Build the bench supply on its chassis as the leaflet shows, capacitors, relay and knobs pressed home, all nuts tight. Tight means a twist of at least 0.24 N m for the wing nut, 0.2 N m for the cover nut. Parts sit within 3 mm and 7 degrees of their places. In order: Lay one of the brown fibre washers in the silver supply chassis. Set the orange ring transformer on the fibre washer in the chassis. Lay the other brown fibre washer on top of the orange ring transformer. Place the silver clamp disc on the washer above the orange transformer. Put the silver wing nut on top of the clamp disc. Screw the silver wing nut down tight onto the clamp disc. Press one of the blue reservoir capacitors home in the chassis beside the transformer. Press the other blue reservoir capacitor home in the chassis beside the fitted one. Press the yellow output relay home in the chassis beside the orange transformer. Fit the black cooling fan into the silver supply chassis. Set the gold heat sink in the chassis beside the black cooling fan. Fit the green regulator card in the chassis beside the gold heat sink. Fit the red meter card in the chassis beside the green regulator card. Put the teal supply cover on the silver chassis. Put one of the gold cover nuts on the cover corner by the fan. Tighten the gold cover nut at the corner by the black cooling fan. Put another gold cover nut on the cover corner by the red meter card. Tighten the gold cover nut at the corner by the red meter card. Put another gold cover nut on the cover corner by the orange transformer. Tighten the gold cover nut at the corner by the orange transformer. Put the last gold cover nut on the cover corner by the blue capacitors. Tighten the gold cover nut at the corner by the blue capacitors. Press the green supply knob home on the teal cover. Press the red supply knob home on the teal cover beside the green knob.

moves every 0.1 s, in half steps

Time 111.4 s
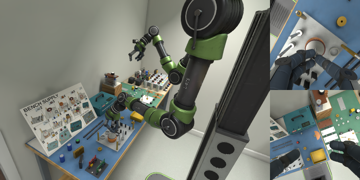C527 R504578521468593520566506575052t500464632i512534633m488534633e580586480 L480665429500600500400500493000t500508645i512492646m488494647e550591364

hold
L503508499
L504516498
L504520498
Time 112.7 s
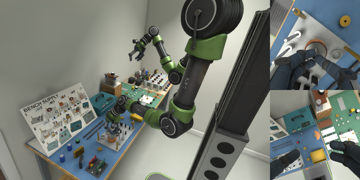C527 R504578521468593520566506575052t500464632i512534633m488534633e580586480 L480670429500600500400500494000t500508645i512492646m488494647e550591365

L501512498
L501510498
hold
hold
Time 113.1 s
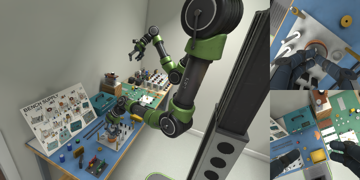C527 R504578521468593520566506575052t500464632i512534633m488534633e580586480 L480672428500600500400500494000t500508645i512492646m488494647e549591365

hold
L501500498500514500500t500495498m500505498
L501500498500532500500t500491496i500507497m500508497
L501500498500558500500t500487493i500511495m500511495
L501500498500576500500
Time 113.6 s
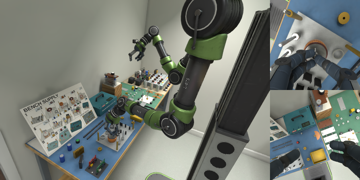C527 R504578521468593520566506575052t500464632i512534633m488534633e580586480 L480672428500600500400500503000t500508645i512492646m488495646e550591364

L501500498500578500500
L501500498500566500500t500487494
L503500499502542501500
hold
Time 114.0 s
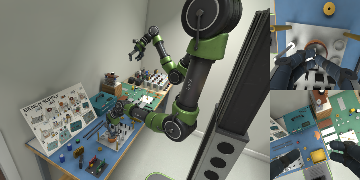C527 R504578521468593520566506575052t500464632i512534633m488534633e580586480 L480672428501600499410501544000t500508644i512492646m488495646e553591361

L503500499
L503500499500502500500
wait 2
Lt500493497i500506497m500505498
Lt500499500i500501500m500501500
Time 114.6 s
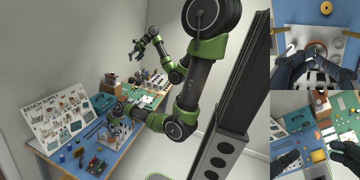C527 R504578521468593520566506575052t500464632i512534633m488534633e580586480 L480672428500600500412500547000t500508645i512492646m488495646e553591361

Lt500502500i500498500m500498500
Lt500503500i500497500m500497500
Lt500504500i500496500m500496500
Lt500509500i500492500m500489500
Lt500517500i500487500m500484500
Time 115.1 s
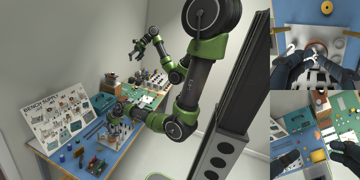C527 R504578521468593520566506575052t500464632i512534633m488534633e580586480 L480672428500600500412500547007t500513645i512488646m488490646e553591361

Lt500513500m500486500
Lt500507500
hold
hold
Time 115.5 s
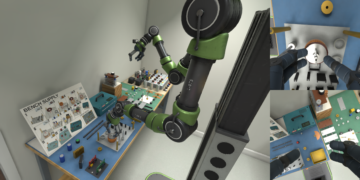C527 R504578521468593520566506575052t500464632i512534633m488534633e580586480 L480672428500600500412500547032t500526645i512476646m488476647e553591361

Li500499500
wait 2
L501496498
L501488498
L501482498
L501480498
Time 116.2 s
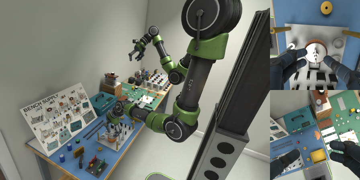C527 R504578521468593520566506575052t500464632i512534633m488534633e580586480 L480671428500600500412500547032t500526645i512476646m488476647e553591361

L501482498
hold
hold
hold
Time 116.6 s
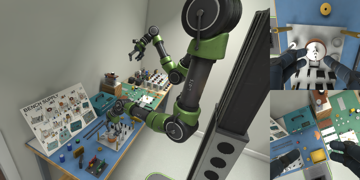C527 R504578521468593520566506575052t500464632i512534633m488534633e580586480 L480669428500600500412500547032t500526645i512476646m488476647e554591360

hold
L502500501500484500500
L502500504500466500500
L501500510500436500500
L501498514500412500500
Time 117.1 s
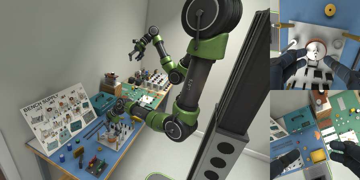C527 R504578521468593520566506575052t500464632i512534633m488534633e580586480 L480669429501600500406501533032t500526645i512476646m488476647e552591361

L501498519499390502500
L500498521501380503500
L500496521501378503500
L498496520501386503500
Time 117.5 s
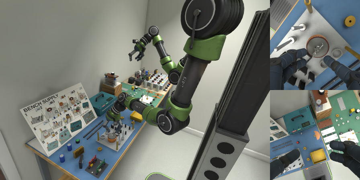C527 R504578521468593520566506575052t500464632i512534633m488534633e580586480 L480669432501600500404501472032t500526645i512476646m488476647e546590370

L498496515499406502500
L500498509499430502500
L500500504500458500500
L502502501
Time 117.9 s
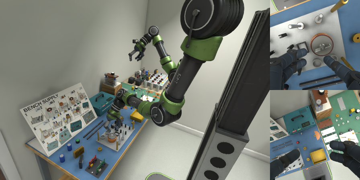C527 R504578521468593520566506575052t500464632i512534633m488534633e580586480 L480669434500600500424500435032t500526645i512476646m488476647e541589378

L501508498500492500500
L502516497
L501518498
L501518498
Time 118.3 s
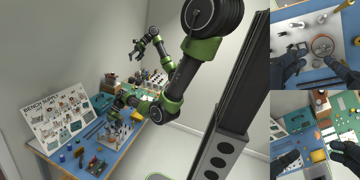C527 R504578521468593520566506575052t500464632i512534633m488534633e580586480 L480671434500600500428500430032t500526645i512476646m488476647e540588379

hold
hold
hold
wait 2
L503500499
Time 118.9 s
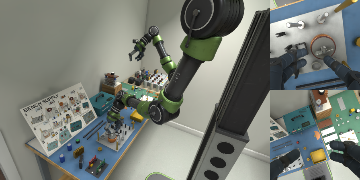C527 R504578521468593520566506575052t500464632i512534633m488534633e580586480 L480672434500600500428500430032t500526645i512476646m488476647e540588380

L504500505
L508500509
L515500513
L522500515
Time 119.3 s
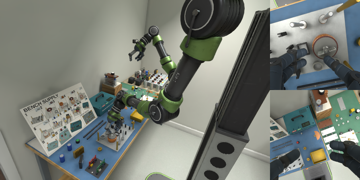C527 R504578521468593520566506575052t500464632i512534633m488534633e580586480 L481673436500600500428500430032t500526645i512476646m488476647e540588380

L528500511
L531498506
L532498495
L532500484t500498500
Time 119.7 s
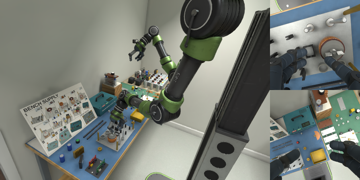C527 R504578521468593520566506575052t500464632i512534633m488534633e580586480 L484673437499600500428500431034t500528645i512476646m488476647e541588380

L528500475t500497500
L521500466t500497500
L512500463
L501502462t500500501
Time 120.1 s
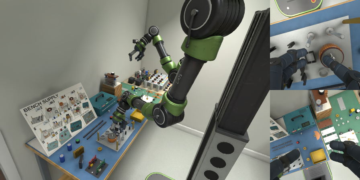C527 R504578521468593520566506575052t500464632i512534633m488534633e580586480 L488672434499600500428500431030t500523645i512476646m488476647e544589375

L488502464
L478502469
L472502477t500504501
L468502487t500506501
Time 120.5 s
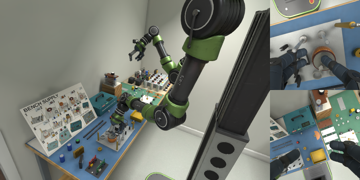C527 R504578521468593520566506575052t500464632i512534633m488534633e580586480 L486673429500600500428500431027t500520645i512476646m488476647e545590373

L466500499t500507501
L469500510t500507501
L473498519
L483498527t500504501
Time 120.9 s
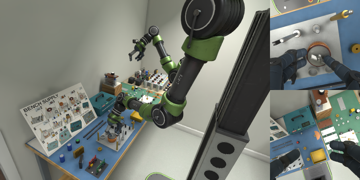C527 R504578521468593520566506575052t500464632i512534633m488534633e580586480 L481673430500600500428500430033t500527646i512476646m488476647e542589376

L491498532
L502498533t500500501
L513498530t500498499
L521500523t500497499
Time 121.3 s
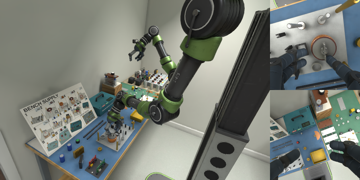C527 R504578521468593520566506575052t500464632i512534633m488534633e580586480 L481673435500600500428500430037t500530647i512476646m488476647e540588380

L528500516t500495498
L532500509t500494499
L536498497t500493498
L535498487t500492498
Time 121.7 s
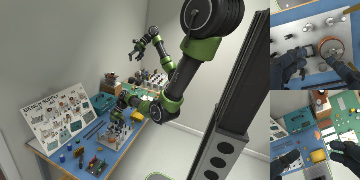C527 R504578521468593520566506575052t500464632i512534633m488534633e580586480 L484673437499600500428500431036t500529646i512476646m488476647e541588380

L530500476t500492498
L523500467t500494499
L512502463
L502502460t500500501
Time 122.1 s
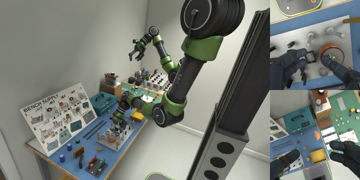C527 R504578521468593520566506575052t500464632i512534633m488534633e580586480 L488673434499600500428500431027t500520644i512476646m488476647e544589376

L490502465t500502501
L481502469t500504501
L473502478t500505501
L469502485t500507502
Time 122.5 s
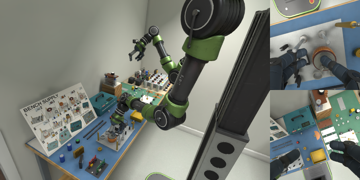C527 R504578521468593520566506575052t500464632i512534633m488534633e580586480 L486673429500600500428500431026t500519644i512476646m488476647e545590373

L467500497t500508502
L467500509t500509502
L473498519
L481498526t500505501
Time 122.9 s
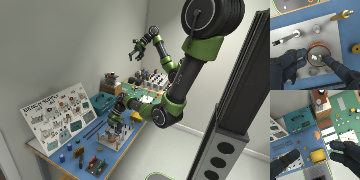C527 R504578521468593520566506575052t500464632i512534633m488534633e580586480 L481673430500600500428500430033t500527646i512476646m488476647e542589376

L490498526
L497498521
L501498514t500499500
Lt500497499
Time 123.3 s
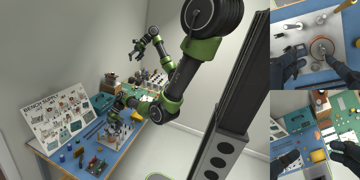C527 R504578521468593520566506575052t500464632i512534633m488534633e580586480 L480673434500600500428500430037t500530647i512476646m488476647e540588379

Lt500496499
Lt500495499
Lt500495499
Lt500494499
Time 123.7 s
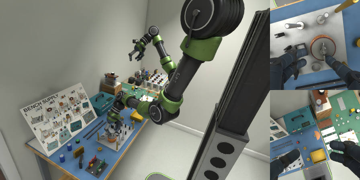C527 R504578521468593520566506575052t500464632i512534633m488534633e580586480 L480673434500600500428500430035t500528646i512476646m488476647e540588380

hold
Lt500494499
hold
hold
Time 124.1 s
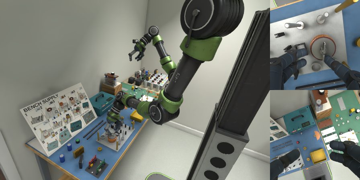C527 R504578521468593520566506575052t500464632i512534633m488534633e580586480 L480673434500600500428500430032t500526646i512476646m488476647e540588380

hold
L504498505
L507498508
L513498517t500496498
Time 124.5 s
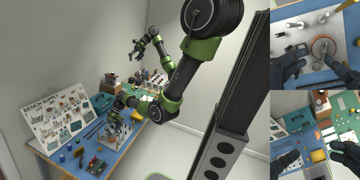C527 R504578521468593520566506575052t500464632i512534633m488534633e580586480 L480673435500600500428500430032t500525646i512476646m488476647e540588380

L521498519
L530498517
L535500508t500496499
L537500496
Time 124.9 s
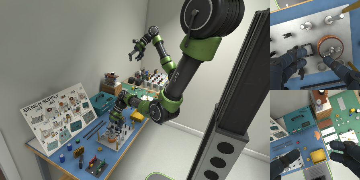C527 R504578521468593520566506575052t500464632i512534633m488534633e580586480 L483673437499600500428500430031t500525645i512476646m488476647e540588381

L536500486
L528500475
L520500468t500498500
L509500464t500500501
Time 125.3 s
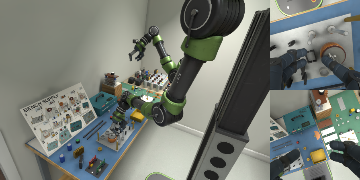C527 R504578521468593520566506575052t500464632i512534633m488534633e580586480 L488673435499600500428500431028t500521644i512476646m488476647e543589377

L498500462t500502501
L487500465t500504501
L479502472t500505501
L471502482t500506501
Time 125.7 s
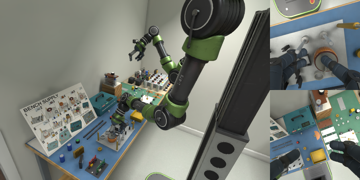C527 R504578521468593520566506575052t500464632i512534633m488534633e580586480 L487673430500600500428500431027t500520644i512476646m488476647e545590373

L466500490
L465500501500500500500t500507501
L467498514t500506501
L474498522t500506501
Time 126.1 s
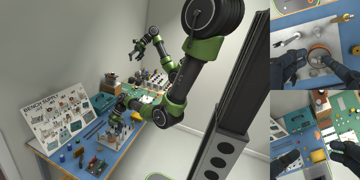C527 R504578521468593520566506575052t500464632i512534633m488534633e580586480 L483673429500600500428500430031t500524645i512476646m488476647e543589375

L482498531t500504501
L494498536t500502501
L505498535t500500501
L516498529t500498500
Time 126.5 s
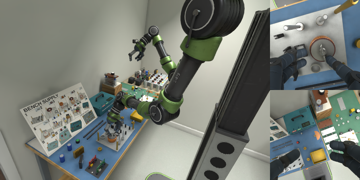C527 R504578521468593520566506575052t500464632i512534633m488534633e580586480 L480674433500600500428500430037t500530646i512476646m488476647e540588380

L524498523t500496499
L532498513t500494499
L536498505t500493499
L536500493t500492499
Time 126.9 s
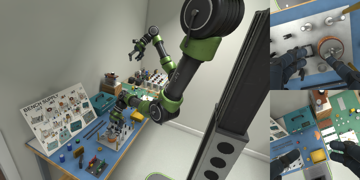C527 R504578521468593520566506575052t500464632i512534633m488534633e580586480 L483673437500600500428500431037t500531647i512476646m488476647e540588380

L533500482t500492498
L527500472t500493498
L518500464
L507502460
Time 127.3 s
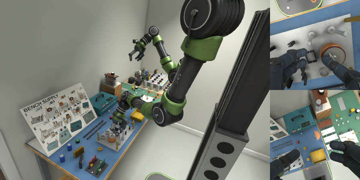C527 R504578521468593520566506575052t500464632i512534633m488534633e580586480 L488673435499600500428500431028t500521644i512476646m488476647e543589376

L495502460t500501500
L482502467
L475502475t500504501
L469500485t500506502
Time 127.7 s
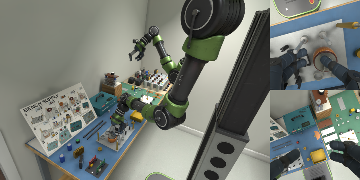C527 R504578521468593520566506575052t500464632i512534633m488534633e580586480 L487673430500600500428500431026t500519644i512476646m488476647e544590374

L467500493t500507502
L471500502t500508502
L477498508t500508502
L486494504t500507502
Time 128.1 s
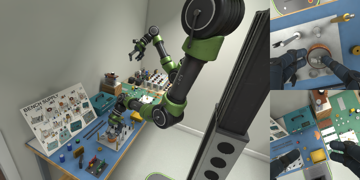C527 R504578521468593520566506575052t500464632i512534633m488534633e580586480 L482674429500600500428500430031t500524645i512476646m488476647e543589375

L495488502t500506501
L499478497
L501472498t500502500
L501476498
